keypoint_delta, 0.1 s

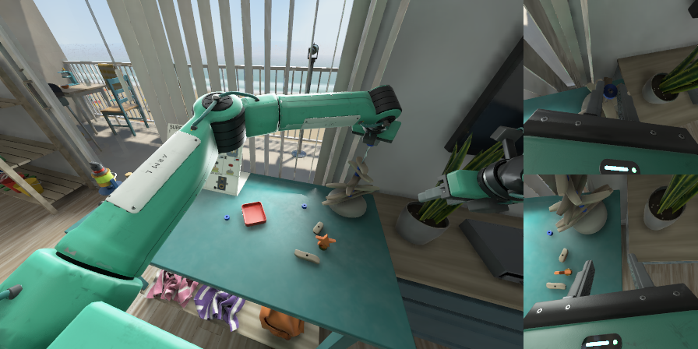R 423 306 297, 8 84 53, 99 0 -16, 52. L 372 275 541, 45 70 55, 77 0 -63, 21. Base. Head 17 36. Camera 599, -1 61 79, 100 1 0

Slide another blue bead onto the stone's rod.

R500500500500500500500500500 L500502500484501512516501487 B500500500
